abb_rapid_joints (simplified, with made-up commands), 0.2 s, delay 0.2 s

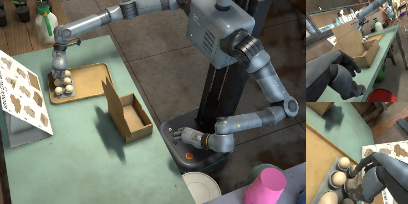R joints 58 44 -43 44 98 -60 -74, 742 -323 862, 22 -6 -97, 42 91 4, 22, tips 16 20 123, 26 73 125, 6 44 75, -13 41 67. L joints -23 49 20 123 102 -68 -44, 408 315 891, 6 -38 -92, -63 71 -33, 31, tips 17 -23 124, 26 -71 125, 6 -70 124, -15 -71 121. Torso joints 645. Base. Camera 962 914 2080, -35 -54 -76, -87 49 4
T_ROB_R: MoveAbsJ [58.2,43.7,-42.7,43.8,97.6,-59.6,-74.1], v10, fine, tool0;
T_ROB_R: g_MoveTo 22.0;
T_ROB_R: Set_thumb [16.4,19.8,123.3];
T_ROB_R: Set_index [25.9,73.0,124.7];
T_ROB_R: Set_middle [5.6,43.7,74.7];
T_ROB_R: Set_ring [-13.2,40.7,66.5];
T_ROB_L: MoveAbsJ [-23.4,49.1,20.1,122.8,101.9,-68.2,-43.9], v10, fine, tool0;
T_ROB_L: g_MoveTo 31.2;
T_ROB_L: Set_thumb [16.9,-23.0,123.8];
T_ROB_L: Set_index [25.7,-70.8,124.9];
T_ROB_L: Set_middle [5.6,-70.5,124.4];
T_ROB_L: Set_ring [-14.7,-71.1,121.0];
Set_torso [644.6];
Set_base [0.0,0.0,0.0];

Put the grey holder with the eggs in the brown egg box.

T_ROB_R: MoveAbsJ [59.6,36.8,-41.2,30.7,97.7,-58.4,-82.8], v300, fine, tool0;
T_ROB_R: g_MoveTo 21.9;
T_ROB_R: Set_thumb [16.4,20.2,123.3];
T_ROB_R: Set_index [25.5,72.4,124.7];
T_ROB_R: Set_middle [5.6,43.9,74.6];
T_ROB_R: Set_ring [-13.5,40.7,66.7];
T_ROB_L: MoveAbsJ [-23.5,49.1,20.2,122.8,101.9,-68.2,-43.9], v10, fine, tool0;
T_ROB_L: g_MoveTo 30.8;
T_ROB_L: Set_thumb [17.0,-23.5,123.0];
T_ROB_L: Set_index [25.6,-70.9,124.9];
T_ROB_L: Set_ring [-14.5,-71.4,121.2];
